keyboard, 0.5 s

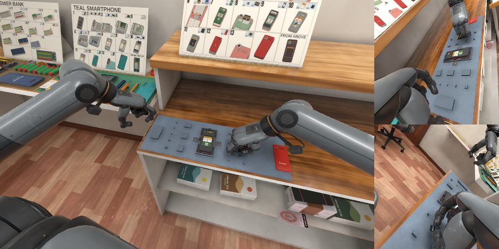R 184 485 340, 1 100 7, -99 0 13, 0, tips 18 36 107, 25 58 109, 6 44 72, -13 40 63. L -165 397 402, -1 100 0, -86 -1 -52, 25, tips 17 -18 108, 27 -75 109, 6 -44 75, -13 -40 67. Base. Camera 505, 0 71 70, 100 0 0

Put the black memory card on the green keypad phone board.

R> a49 r7 w23 i13 e8 l1
